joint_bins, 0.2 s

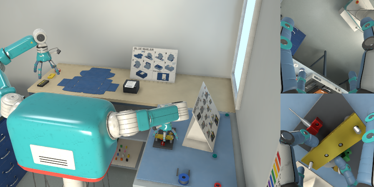R joints 63 55 -89 70 -89 60 -153, 508 -391 53, 0 -1 -100, 100 0 0, 41, tips 0 -27 111, 82 0 120, 0 27 111, -77 0 121. L joints 92 73 -55 99 -69 113 -37, 416 309 486, 0 0 -100, 0 -100 0, 126, tips 0 73 123, 73 0 123, 0 -73 123, -73 0 123. Torso joints 598. Base. Camera -902 -548 1175, 85 19 -49, 22 -98 0

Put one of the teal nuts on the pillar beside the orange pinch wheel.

128 128 128 128 128 128 128 84 128 128 128 133 128 124 128 128 128 121 128 123 128 128 128 128 128 128 128 255 128 128 128 128 128 128 128 128 128 128 128 128 128 128 128 128
